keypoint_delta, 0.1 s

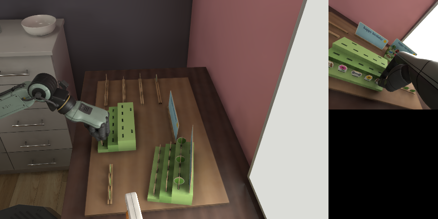R -199 732 750, 13 99 1, 99 -13 -10, 0, tips 20 46 149, 23 60 150, 8 54 76, -14 52 68. Base. Camera 797, 2 63 78, 100 -3 0

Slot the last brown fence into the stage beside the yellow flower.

R500502500t502515495i501492497m500499501r500500500 B500500500
